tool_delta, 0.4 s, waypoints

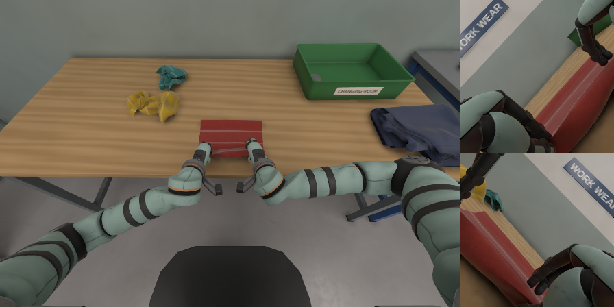R 67 508 343, -8 84 54, -13 -55 83, 21, tips 13 21 105, 17 55 106, 4 55 105. L -72 497 326, 7 87 50, -12 50 -86, 0, tips 13 -31 106, 17 -43 106, 4 -43 106. Base. Head 0 48. Camera 535, 0 84 55, 100 0 0

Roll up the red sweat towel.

R499496500500499501485t500508500i500491500m500492500 Lt502479492i500511495m500506497 B500500500 E500500
